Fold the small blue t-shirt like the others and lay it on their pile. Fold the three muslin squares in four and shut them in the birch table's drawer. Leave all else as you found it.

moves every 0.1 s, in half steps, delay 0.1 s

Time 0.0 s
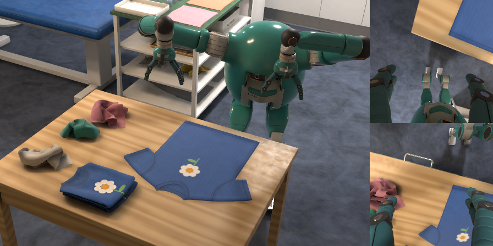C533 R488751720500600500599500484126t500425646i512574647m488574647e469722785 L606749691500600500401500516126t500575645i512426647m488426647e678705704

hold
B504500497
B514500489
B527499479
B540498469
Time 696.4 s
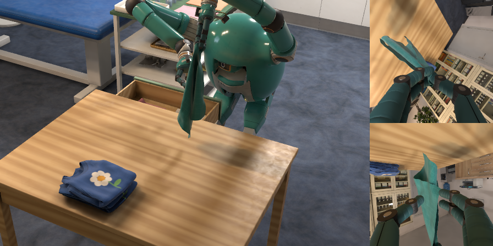C533 R516749705514524404599500514027t500478645i512522647m488521647e454705803 L523691674483573434515435425000t500502645i512497647m488496647e594689729

hold
hold
hold
R504500498502506500500
R507498493504512500500e514496477
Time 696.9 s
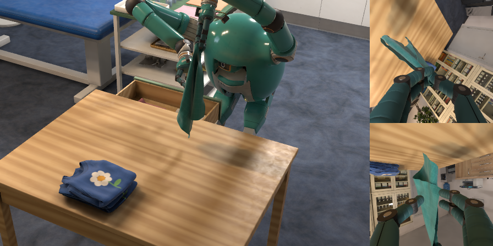C533 R516749705512525404599499512027t500478645i512522647m488521647e455704802 L523691674483573434515435425000t500502645i512497647m488496647e594689729

R513496487504516502500e521498464
R513498485506522501500e528496453
R515498485506524501500e534496449
R517496485506524501500e536500449
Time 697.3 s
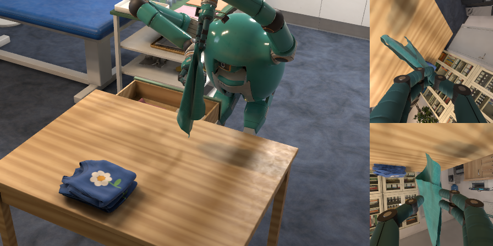C533 R519748702498529404600500498027t500478645i512522647m488521647e461704793 L523691674483573434515435425000t500502645i512497647m488496647e594689729

R517496483506524499500e538504449
R515496483508524499500e538510449
R515496485508524501500e538510451
R517498485506524501500t500499500m500501500e544510450
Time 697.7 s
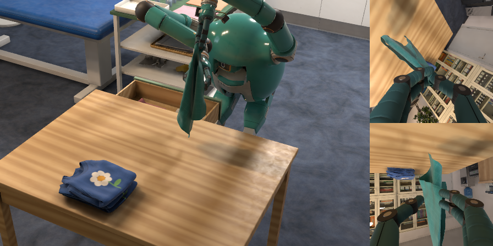C533 R521748698481534408598501480027t500478645i512522647m488521647e469705783 L523691674483573434515435425000t500502645i512497647m488496647e594689729

R517496483506524501500e550504454
R517496483506526499500
R515496483506526499500
R515496483506524501500i500501500
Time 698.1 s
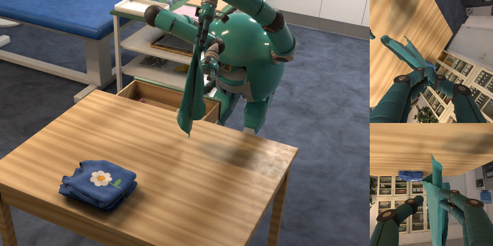C533 R524747695464539415592502462028t500477645i512522647m488522647e480705773 L523691674483573434515435425000t500502645i512497647m488496647e594689729

R515496483506524501500
R517496485506522501500
R513496487504518500500
R509498491502514500500
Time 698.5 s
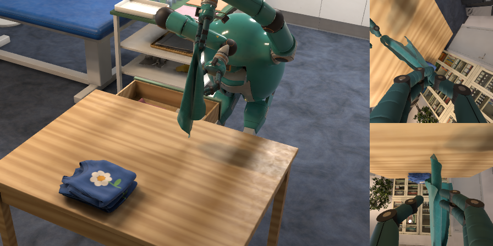C533 R527747692451542424585505448029t500477645i512523647m488522647e491705768 L523691674483573434515436425000t500502645i512497647m488496647e594689729

R504500496502508500500
hold
hold
R500500496
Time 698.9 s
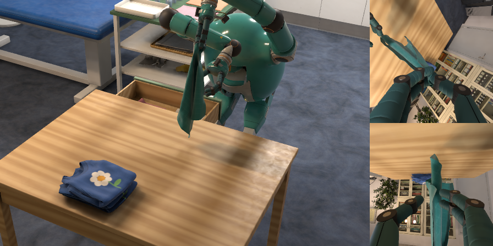C533 R527747691448543426583505445029t500477645i512523647m488522647e493705767 L523691674483573434515435425000t500502645i512497647m488496647e594689729

R499502492
R497504490
R497506488
R495506486
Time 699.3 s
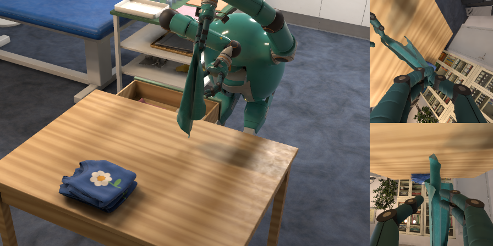C533 R527747689448543426583505445029t500477645i512523647m488522647e493706766 L523691674483573434515435425000t500502645i512497647m488496647e594689729

R495506486
R493504487498500500500e502500500
R493504487
R491504489
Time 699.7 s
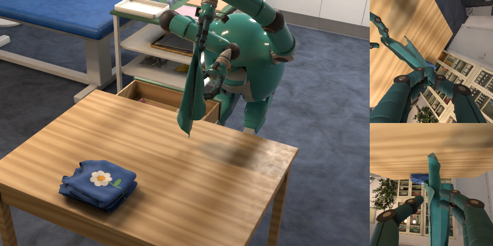C533 R526748686448542426583505445029t500477645i512523647m488522647e494707766 L523691674483573434515436425000t500502645i512497647m488496647e594689729

R489506489
R489504489
R489504491i500499500
R492504495
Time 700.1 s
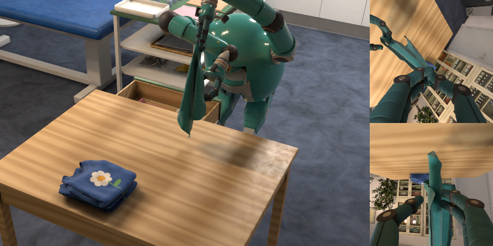C533 R523749684448542426583505445029t500477645i512523647m488522647e493708766 L523691674483573434515436425000t500502645i512497647m488496647e594689729

R494504497
R496502498
hold
hold
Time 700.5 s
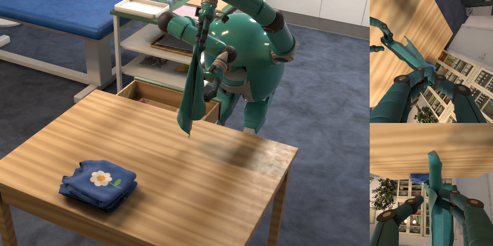C533 R522750683448542426583505445029t500477645i512522647m488522647e492708766 L523691674483573434515435425000t500502645i512497647m488496647e594689729

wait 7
Rt500501500m500499500
Rt500504499i500497499m500497499
Rt500503500i500496500m500497500
Rt500508500i500491500m500491500
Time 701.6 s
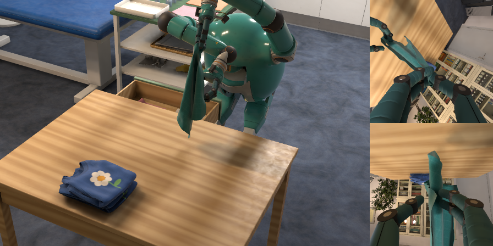C533 R522750683448542426583505445024t500479645i512520646m488520646e492708766 L523691674483573434515436425000t500502645i512497647m488496647e594689729

R498500502t500504500i500496500m500496500
Rt500505500i500495500m500495500
Rt500504500i500495500m500495500
Rt500504500
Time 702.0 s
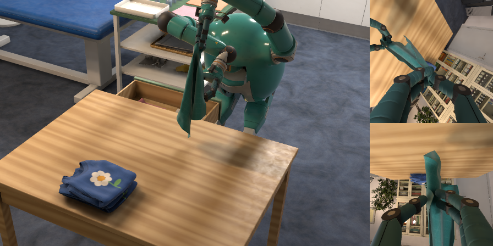C533 R522750684448542425583505445011t500485645i512513647m488514647e492708766 L523691674483573434515435425000t500502645i512497647m488496647e594689729

Rt500505500i500495500m500495500
Rt500504500i500495500m500495500
Rt500504500i500495500m500495500
Rt500505500i500495500m500495500
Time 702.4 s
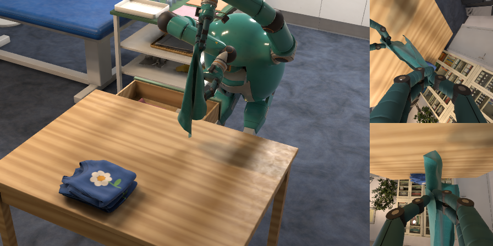C533 R522750684448542425583505445000t500490645i512508647m488508647e492708766 L523691674483573434515436425000t500502645i512497647m488496647e594689729

Ri500495500m500495500
Rt500505500i500494500m500495500
Rt500505500m500494500
Ri500497499m500497499
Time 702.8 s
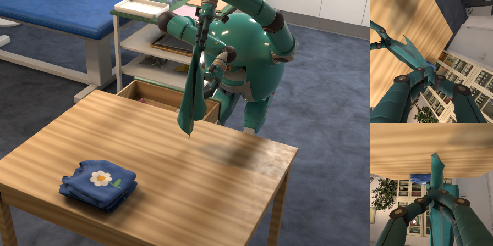C533 R522750684448542426583505445000t500493647i512505648m488505648e492708766 L523691674483573434515435425000t500502645i512497647m488496647e594689729

Rt500509496i500491496m500492496
Rt500515493i500486494m500487494
Rt500518490i500483492m500484492
hold
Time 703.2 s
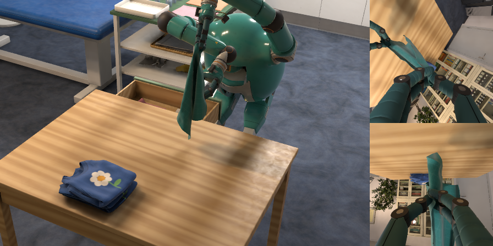C533 R522750684448542426583505445000t500494646i512503648m488504648e492708766 L523691674483573434515436425000t500502645i512497647m488496647e594689729

Rm500485493
Ri500486493
hold
hold
hold
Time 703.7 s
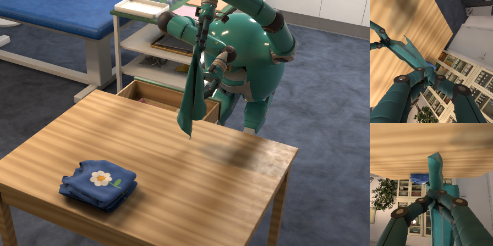C533 R522750684448542426583505445000t500495646i512502648m488504647e492708766 L523691674483573434515436425000t500502645i512497647m488496647e594689729

hold
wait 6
R497498506504496504500 L502500500
R493498515507492507500 L504500502500502498500
R488498523509488511500 L508500503499502494500
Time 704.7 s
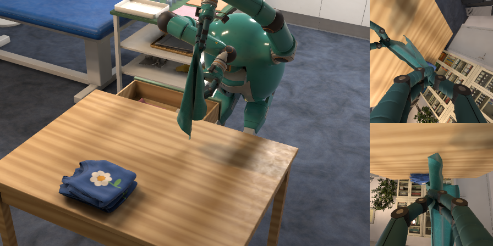C533 R522750684449542425584507446000t500495646i512502648m488504647e491708766 L523691674483573434515435425000t500502645i512497647m488496647e594689729

R484498527513484515500 L510502505497502492500
R480496530513482515500 L512502505497502492500
R480496528513482515500 L512502503497504492500
R478496526515484515500e462502521 L512504503497504492500
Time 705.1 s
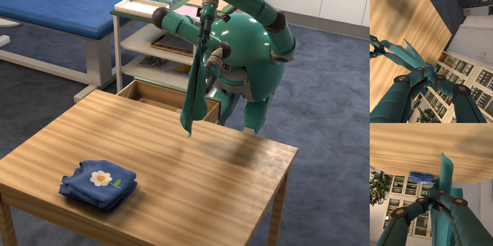C533 R518749690454544423589521458000t500495646i512502647m488504647e483704772 L526691675485573433510434426000t500502645i512497647m488496647e596688728

R476494524515484515500e458506524 L512504505497502490500
R474494522513484515500 L514504505497502490500
R472490520513482515500 L514504505497504492500
R469486519513482515500e459500534 L516504505499504492500
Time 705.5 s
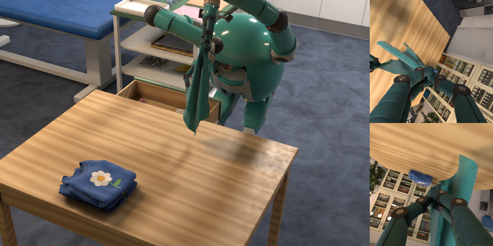C533 R513748696458546422590535472000t500495646i512502647m488504647e474704778 L529692676489572432503432427000t500503645i512497647m488496647e599688727

R467484519513482515500e457510532 L516506505499502492500
R465482517513482515500 L516508503497502492500
R463478517513484515500 L516508503497504492500
R467474519515484517500e465500539 L518508504497504492500
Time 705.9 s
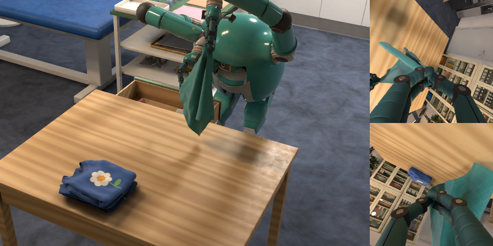C533 R506744699463550421588547489000t500495646i512501647m488504647e465705787 L532694676491572431498430428000t500503645i512497647m488496647e603688726

R469472519515482517500e467508535 L518510504497502492500
R471474515513482515500e471504535 L518510504499502492500
R475474514513482515500e479498534 L518512504499504490500
R477472514513484515500e482500528 L520514504497504490500
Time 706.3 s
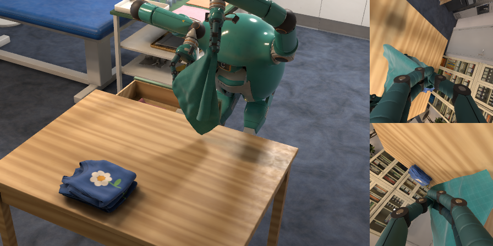C533 R500739703468553422582557505000t500495646i512500647m488504648e459705794 L536696677494571430492430429000t500503645i512497647m488496648e607688724

R479470514513484515500e482508522 L520514504497502492500
R479468512513482515500 L518514504497502492500
R479470512515482515500 L518518504499504492500
R485466509513482515500 L518518504499504492500
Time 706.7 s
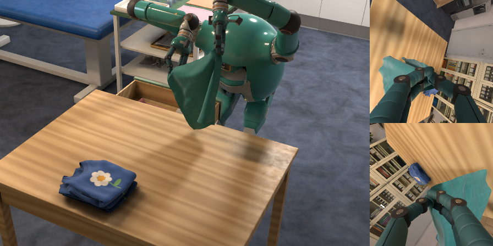C533 R495732706471558423573565521000t500495646i512500647m488504648e456706799 L541699678497570428486429431000t500503645i512497647m488496648e611689723

R491466509513482517500e497496510 L520518504497502492500
R495466506513482517500e500500500 L518518504497502492500
R498468504513482515500e504496498 L518518504497504492500
R500468504513482515500e508490497 L518520504499504490500
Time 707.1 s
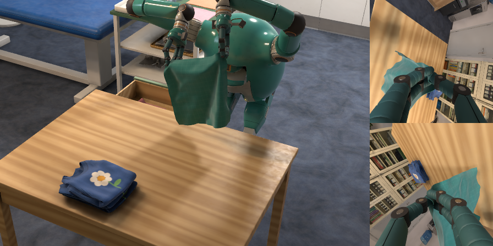C533 R493725708474562426561570537000t500495646i512500647m488504648e456705800 L545703679499569427480428433000t500503645i512497647m488496648e616690721

R503466506513484517500e507496491 L516520505499502490500
R504468506513484517500e509500485 L516520505497502492500
R504470506513482515500 L516520505497504492500
R504466506513482515500 L516520505497504492500
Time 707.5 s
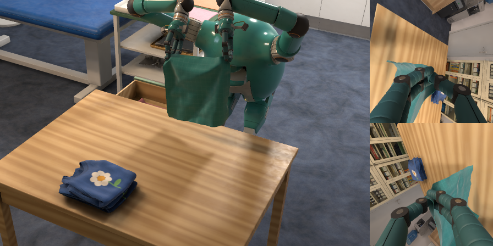C533 R494718709476566429547572551000t500495646i512500646m488504648e458704799 L548707680501567426474429435000t500503645i512497647m488496648e619691720

R504466506513482515500 L514520505499502492500
R504474504511486513500 L512518503499502492500
R502482504507490509500 L508512501
L504506502
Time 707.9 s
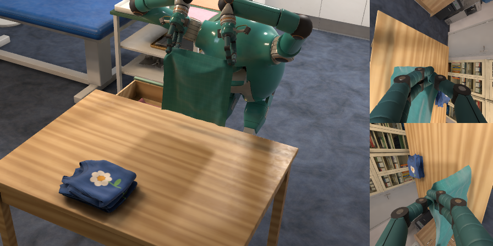C533 R495712710477570432533571562000t500495646i512499646m488505648e460701798 L551711681504566425469430436000t500503645i512497647m488496648e621692719

R500498500
hold
hold
R500500500
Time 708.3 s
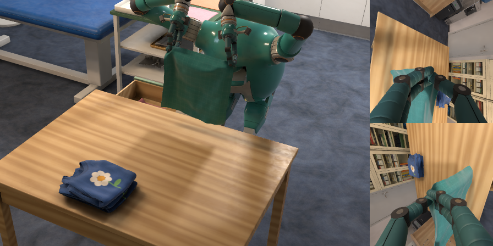C533 R495711710477570432531571563000t500495646i512499646m488505648e460701798 L552711681504566425469430436000t500503645i512497647m488496648e621692719

hold
R500500500502500500500
hold
hold
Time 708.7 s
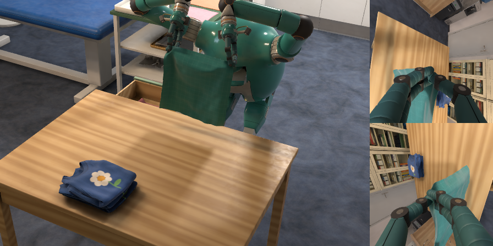C533 R495711710477570433532571563000t500495646i512499646m488505648e460701797 L552711681504566425469430436000t500503645i512497647m488496648e621692719

hold
hold
hold
hold
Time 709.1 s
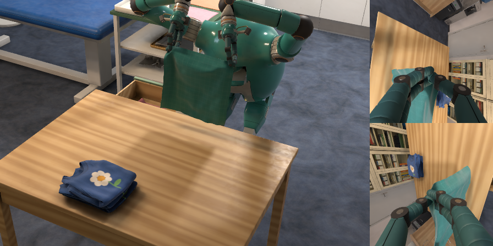C533 R495711710477570433532571563000t500495646i512499646m488505648e460701797 L552711681504566425469430436000t500503645i512497647m488496648e621692719

hold
hold
hold
hold
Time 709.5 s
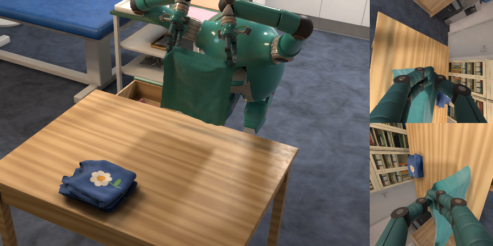C533 R495711710477570433532571563000t500495646i512499646m488505648e460701797 L552711681504566425469430436000t500503645i512497647m488496648e621692719

hold
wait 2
B499501500
B499504500
B499508500
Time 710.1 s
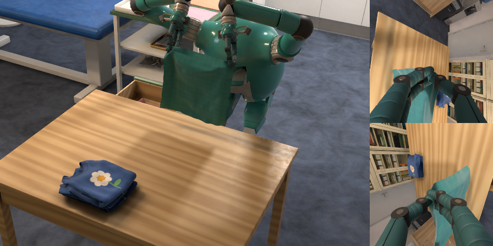C533 R495711710477570433532571563000t500495646i512499646m488505648e461701797 L552711681504566425469430436000t500503645i512497647m488496648e622692719

B498512500
B497516500
B496520500
B496523500
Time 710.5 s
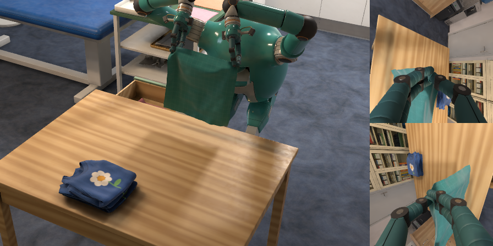C533 R500711709478570433532571563000t500495646i512499646m488505648e467701795 L557711680504566425469430436000t500503645i512497647m488496648e628692717

B495526500
B495529500
L502500500 B494532500
B494534500
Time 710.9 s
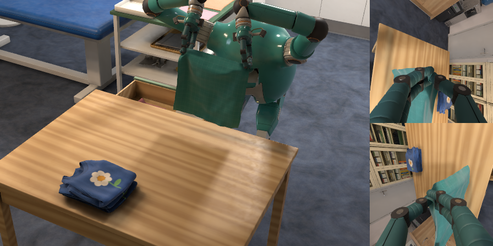C533 R512711705478570433532571563000t500495646i512499646m488505648e479701792 L569711676504566425469430436000t500503645i512497647m488496648e640692714

B493536500
B493537500
B493538500
B493538500
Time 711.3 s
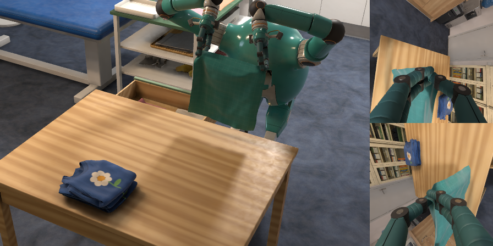C533 R527711701477570433532571563000t500495646i512499646m488505648e495701787 L584711672504566425469430436000t500503645i512497647m488496648e656692709

R500500500 B493538500
B493538500
B493538500
B494536500
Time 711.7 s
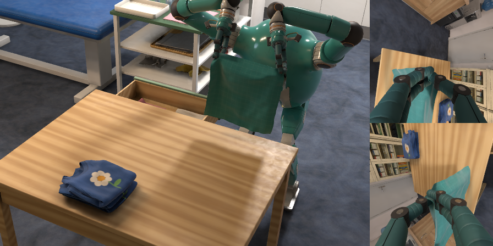C533 R543711696477570433532571563000t500495646i512499646m488505648e511701783 L600711667504566425469430436000t500503645i512497647m488496648e672692704

B494534500
L498500500498500498500 B494532500
B494530500
B495527500
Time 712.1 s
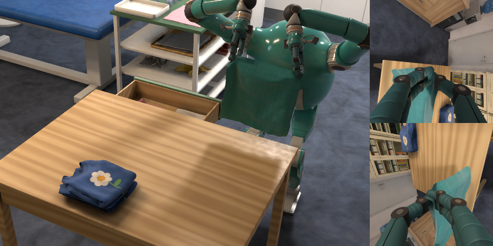C533 R558711692477570433532571563000t500495646i512499646m488505648e525701778 L615711663504566425468429437000t500502645i512497647m488496648e686692700

B496524500
B497521500
B497517500
B497513500
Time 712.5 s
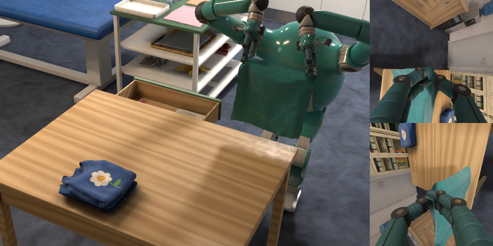C533 R567711689477570433532571563000t500495646i512499646m488505648e534701776 L624711660504566425468429437000t500502645i512497647m488496648e695692698

B498509500
B499505500
hold
hold
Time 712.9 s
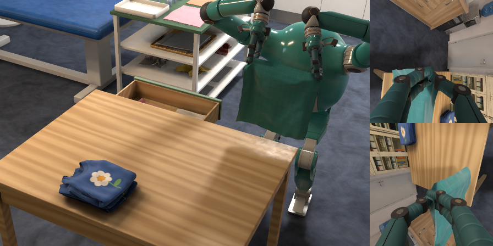C533 R571711688477570433532571563000t500495646i512499646m488505648e536701775 L628711659504566425468429437000t500503645i512497647m488496648e697692697

hold
hold
hold
hold
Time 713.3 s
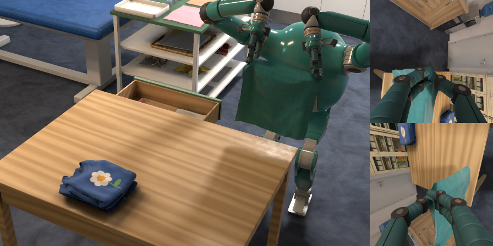C533 R570711688477570433532571563000t500495646i512499646m488505648e536701775 L627711659504566425468429437000t500503645i512497647m488496648e697692697

R503506506 L503506506
R505512514 L505512514
R508518523 L510518523
R511522529 L513522529
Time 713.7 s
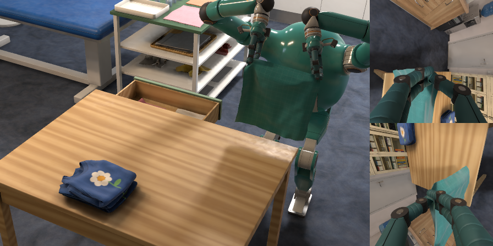C533 R571713690477570433532571563000t500495646i512499646m488505648e535701776 L628713661504565425468429437000t500502645i512497647m488496648e698692697

R511524531 L513524531
R513524531 L513524531
R513524531 L513524531
R511524529 L513524529
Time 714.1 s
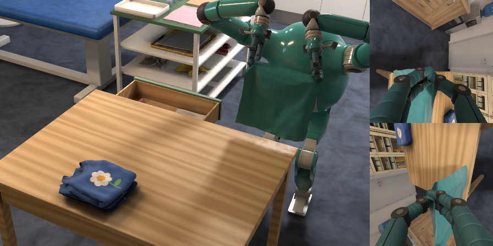C533 R574718697477570433532571563000t500495646i512499646m488505648e532703779 L631718668504565424468429437000t500502645i512497647m488496648e701693696

R508520523 L510520523
R506514518 L508514517
R505508510 L505508510
hold
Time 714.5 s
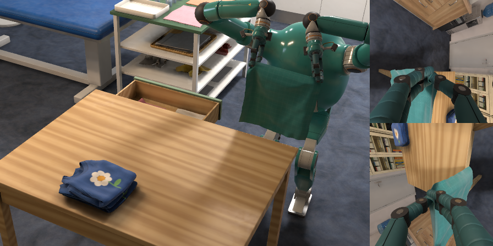C533 R575722701477570433532571563000t500495646i512499646m488505648e531703781 L633722672504565424468429437000t500502645i512497647m488496648e702693696

hold
hold
hold
hold
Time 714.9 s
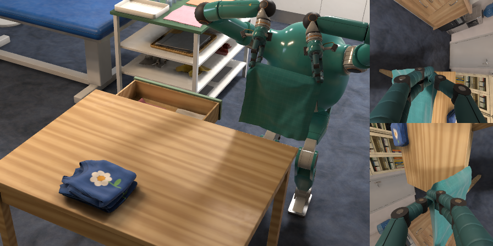C533 R576722701477570433532571563000t500495646i512499646m488505648e531703781 L633722672504566425468429437000t500502645i512497647m488496648e702693696

L498500500
L496500500
hold
hold
